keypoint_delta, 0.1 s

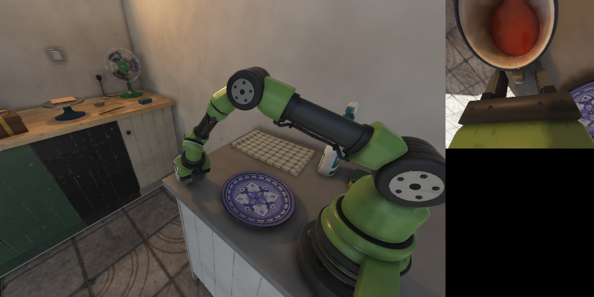R -102 383 431, -16 94 30, 88 0 48, 50. Camera 429, 0 53 85, 100 0 0

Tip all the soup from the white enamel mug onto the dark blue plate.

R500500500535500519465500481
